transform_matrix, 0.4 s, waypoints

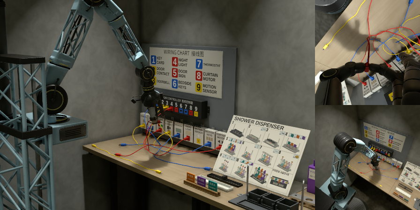R 597 -131 216, 28 0 -96, 73 65 21, 7, tips 0 -17 157, 30 94 176, 0 13 159, -30 94 177. Base. Camera -885 -1632 700, 69 70 -18, 71 -70 0
matrix: -0.619 0.734 0.278 0.597 0.764 0.645 -0.001 -0.131 -0.181 0.212 -0.960 0.216; gripper: 0.007; thumb: 0.000 -0.017 0.157; index: 0.030 0.094 0.176; middle: 0.000 0.013 0.159; ring: -0.030 0.094 0.177
base: 0.000 0.000 0.000

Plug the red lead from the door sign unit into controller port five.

matrix: -0.857 0.350 0.378 0.678 0.431 0.890 0.151 -0.073 -0.283 0.293 -0.913 0.228; gripper: 0.000; thumb: 0.000 -0.002 0.148; middle: 0.000 -0.012 0.142; ring: -0.030 0.094 0.176
